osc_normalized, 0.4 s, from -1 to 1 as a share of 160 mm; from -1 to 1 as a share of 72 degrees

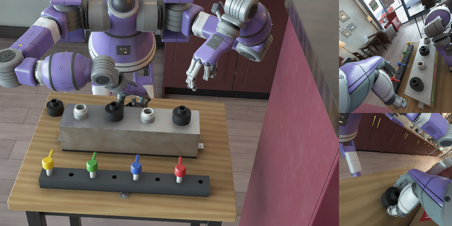R 369 22 849, 0 0 -100, -43 90 0, 45, tips 15 18 124, 24 79 125, 6 77 125, -10 40 61. L 528 213 1077, 0 0 -100, -63 78 0, 71, tips 16 -3 125, 23 -90 126, 7 -90 126, -10 -40 66. Base. Camera 1550 -22 1789, -77 11 -63, 10 99 5

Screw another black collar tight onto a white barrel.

[0.037, 0.007, 0.386, 0.000, 0.000, -0.097, 0.35, -0.009, -0.093, 0.033, 0.005, 0.054, 0.012, 0.000, 0.054, 0.020, 0.000, 0.006, -0.020, 0.000, 0.000, 0.000, 0.000, 0.000, 0.000, -0.49, 0.000, 0.000, 0.000, 0.000, 0.000, 0.000, 0.000, 0.000, 0.000, 0.000, 0.000, 0.000, 0.000, 0.000, 0.000]
